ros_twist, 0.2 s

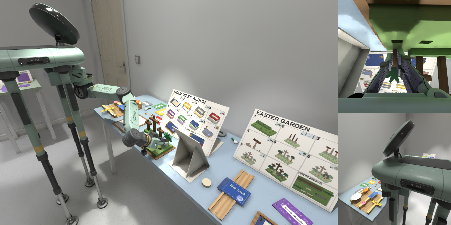R 407 -656 849, 83 -2 -55, 1 100 -1, 11. Base. Camera -102 -1205 1439, 62 63 -46, 72 -69 2

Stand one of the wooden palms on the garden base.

twist: {linear: {x: 0.000, y: 0.000, z: -0.006}, angular: {x: 0.00, y: 0.00, z: 0.00}}
gripper: {position: 0.000}
cmd_vel: {linear: {x: 0.000, y: 0.000}, angular: {z: 0.00}}
